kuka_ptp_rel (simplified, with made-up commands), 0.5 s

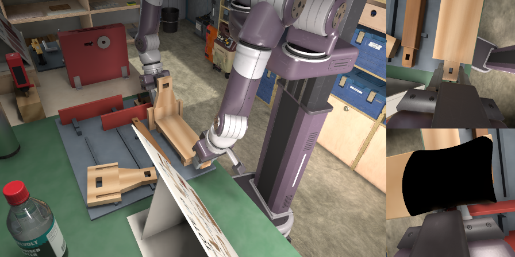R joints -12 69 -3 103 -111 -28 22, 424 -14 62, -10 42 -90, 97 24 1, 27. L joints 29 27 80 59 51 31 -153, 361 250 42, 10 -41 -91, -97 -23 -1, 35. Torso joints 872. Camera 594 810 656, -26 -73 -63, -95 30 4

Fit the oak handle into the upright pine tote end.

R: PTP_REL {A1 2.33, A2 -9.16, A3 -1.22, A4 6.52, A5 -7.17, A6 -1.71, A7 5.63}
R: GRIP(66.6)
L: PTP_REL {A1 -3.54, A2 -4.78, A3 -4.59, A4 4.80, A5 -4.43, A6 1.98, A7 7.92}
L: GRIP(54.6)
